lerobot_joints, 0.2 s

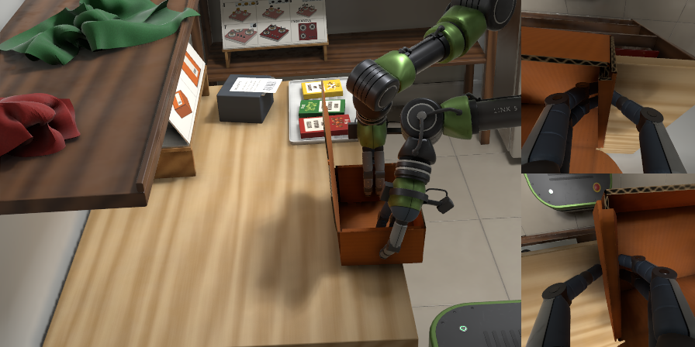R joints -43 8 79 -20 -106 -47, 395 51 30, 1 21 -98, 3 98 21, 19, tips 0 -15 143, 12 21 146, -12 21 146. L joints -4 -20 104 -44 -74 -72, 396 274 36, 31 0 -95, 3 100 1, 3, tips 0 5 144, 12 -15 146, -12 -15 146. Torso joints 744. Base. Camera 525 1422 912, 6 -85 -52, -100 -2 -8
{"right_j1.pos": -43.0, "right_j2.pos": 8.1, "right_j3.pos": 78.6, "right_j4.pos": -20.3, "right_j5.pos": -106.1, "right_j6.pos": -47.4, "right_grip.pos": 15, "right_thumb_x.pos": 0.0, "right_thumb_y.pos": -14.9, "right_thumb_z.pos": 142.7, "right_index_x.pos": 11.5, "right_index_y.pos": 20.7, "right_index_z.pos": 146.0, "right_middle_x.pos": -11.5, "right_middle_y.pos": 20.7, "right_middle_z.pos": 145.9, "left_j1.pos": -4.5, "left_j2.pos": -19.9, "left_j3.pos": 103.9, "left_j4.pos": -43.7, "left_j5.pos": -73.6, "left_j6.pos": -72.0, "left_grip.pos": 2, "left_thumb_x.pos": 0.0, "left_thumb_y.pos": 5.4, "left_thumb_z.pos": 143.9, "left_index_x.pos": 11.5, "left_index_y.pos": -14.7, "left_index_z.pos": 145.7, "left_middle_x.pos": -11.5, "left_middle_y.pos": -14.6, "left_middle_z.pos": 146.0, "t1.pos": 744.5, "forward.pos": 0.0, "left.pos": 0.0, "turn_left.pos": 0.0}

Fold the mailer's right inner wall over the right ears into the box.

{"right_j1.pos": -42.9, "right_j2.pos": 8.0, "right_j3.pos": 78.4, "right_j4.pos": -20.4, "right_j5.pos": -106.1, "right_j6.pos": -47.4, "right_grip.pos": 3, "right_thumb_x.pos": 0.0, "right_thumb_y.pos": 0.0, "right_thumb_z.pos": 136.8, "right_index_x.pos": 11.5, "right_index_y.pos": 0.8, "right_index_z.pos": 139.0, "right_middle_x.pos": -11.5, "right_middle_y.pos": 0.3, "right_middle_z.pos": 138.4, "left_j1.pos": -4.4, "left_j2.pos": -19.8, "left_j3.pos": 103.9, "left_j4.pos": -43.9, "left_j5.pos": -73.7, "left_j6.pos": -72.1, "left_grip.pos": 0, "left_thumb_x.pos": 0.0, "left_thumb_y.pos": -20.6, "left_thumb_z.pos": 126.9, "left_index_x.pos": 11.5, "left_index_y.pos": 9.4, "left_index_z.pos": 133.7, "left_middle_x.pos": -11.5, "left_middle_y.pos": 9.7, "left_middle_z.pos": 134.7, "t1.pos": 744.3, "forward.pos": -0.1, "left.pos": -0.1, "turn_left.pos": 0.0}
